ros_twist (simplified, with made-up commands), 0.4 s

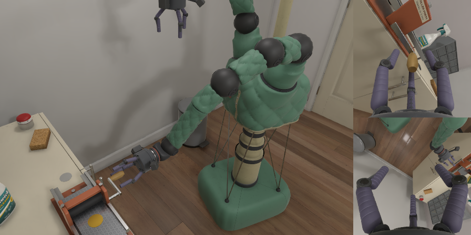R 494 42 443, 0 0 -100, 0 100 0, 102. L 805 275 34, 94 33 0, 1 -1 100, 64. Camera 830 969 782, -28 -75 -59, -94 35 -1

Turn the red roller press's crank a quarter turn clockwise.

right_twist: {linear: {x: 0.000, y: 0.000, z: 0.000}, angular: {x: 0.00, y: 0.00, z: 0.00}}
right_gripper: {position: 0.102}
left_twist: {linear: {x: -0.138, y: -0.049, z: 0.001}, angular: {x: 0.00, y: 0.00, z: 0.00}}
left_gripper: {position: 0.102}
